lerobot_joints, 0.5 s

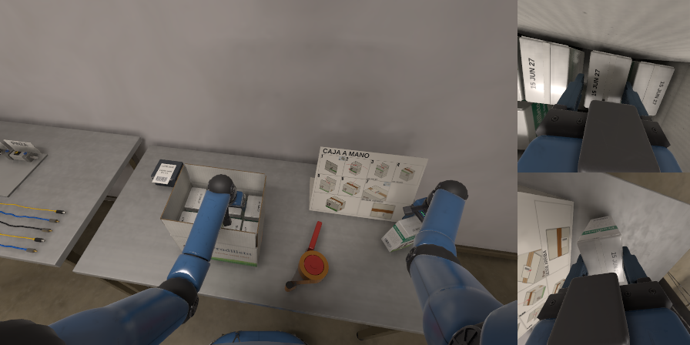R joints 40 36 48 0 -84 34, 506 -571 153, 0 0 -100, -96 -29 0, 63. L joints -13 16 80 1 -80 4, 585 95 163, 27 -8 -96, -16 -99 4, 70. Torso joints 836. Base. Head 0 52. Camera 106 0 975, 62 0 -78, 0 -100 0
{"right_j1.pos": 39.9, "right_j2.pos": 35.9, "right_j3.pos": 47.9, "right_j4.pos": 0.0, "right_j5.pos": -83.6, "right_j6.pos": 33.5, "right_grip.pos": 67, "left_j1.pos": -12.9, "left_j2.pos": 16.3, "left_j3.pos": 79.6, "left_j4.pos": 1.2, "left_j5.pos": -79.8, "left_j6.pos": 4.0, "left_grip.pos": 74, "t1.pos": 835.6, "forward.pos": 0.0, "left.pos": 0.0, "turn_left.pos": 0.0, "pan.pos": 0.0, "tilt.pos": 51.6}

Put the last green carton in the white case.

{"right_j1.pos": 32.0, "right_j2.pos": 31.1, "right_j3.pos": 69.1, "right_j4.pos": -4.6, "right_j5.pos": -100.8, "right_j6.pos": 21.1, "right_grip.pos": 56, "left_j1.pos": -11.3, "left_j2.pos": 13.6, "left_j3.pos": 97.5, "left_j4.pos": 1.7, "left_j5.pos": -94.9, "left_j6.pos": 2.9, "left_grip.pos": 74, "t1.pos": 836.0, "forward.pos": -0.1, "left.pos": -0.2, "turn_left.pos": 0.0, "pan.pos": 0.0, "tilt.pos": 51.5}
